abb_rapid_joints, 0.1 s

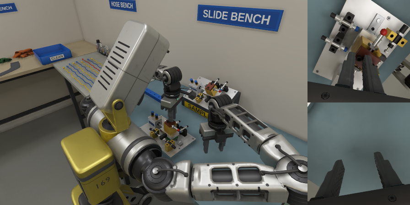R joints 112 53 -97 126 -74 90 14, 340 -180 87, 0 0 -100, 85 -53 0, 50. L joints 100 21 -76 114 -74 102 -157, 321 33 126, 0 1 -100, -95 -31 0, 14. Torso joints 323. Base. Camera -136 -461 659, 49 67 -55, 78 -62 -6
T_ROB_R: MoveAbsJ [111.9,53.1,-97.5,125.7,-73.6,90.5,13.7], vmax, fine, tool0;
T_ROB_R: g_MoveTo 50.2;
T_ROB_L: MoveAbsJ [100.1,21.4,-76.4,114.0,-73.7,102.0,-156.7], vmax, fine, tool0;
T_ROB_L: g_MoveTo 13.5;
Set_torso [323.0];
Set_base [0.0,0.0,0.0];

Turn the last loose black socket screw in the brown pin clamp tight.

T_ROB_R: MoveAbsJ [111.9,53.1,-97.4,125.7,-73.5,90.5,13.7], vmax, fine, tool0;
T_ROB_L: MoveAbsJ [102.4,21.8,-77.8,113.6,-72.0,100.6,-136.6], vmax, fine, tool0;
